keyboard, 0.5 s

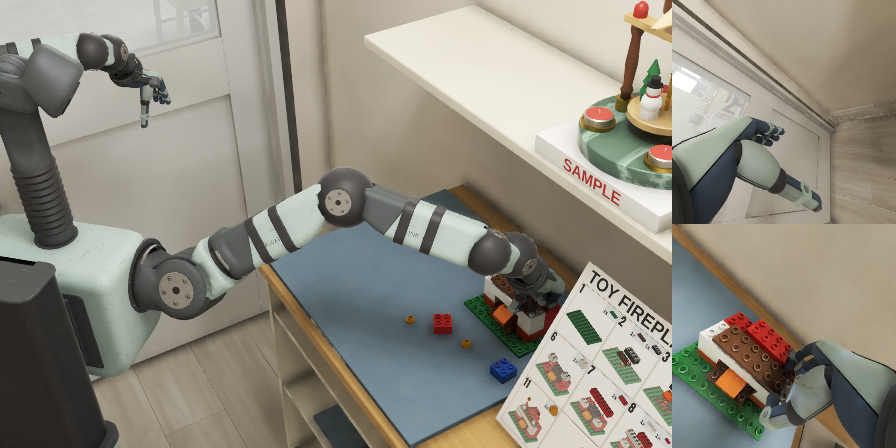R 283 984 1036, -14 98 10, 88 8 47, 24, tips 13 14 91, 14 62 91, 5 38 52, -8 36 47. L -418 829 1498, 0 100 0, -28 0 -96, 81, tips 13 10 103, 18 -89 104, 3 -89 105, -11 -90 102. Base. Camera 1063, -3 61 80, 100 5 0

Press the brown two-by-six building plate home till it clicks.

R> r16 w1 k2 l4 x1 thumb 0 1 0 middle 0 -1 4 ring 0 -1 3
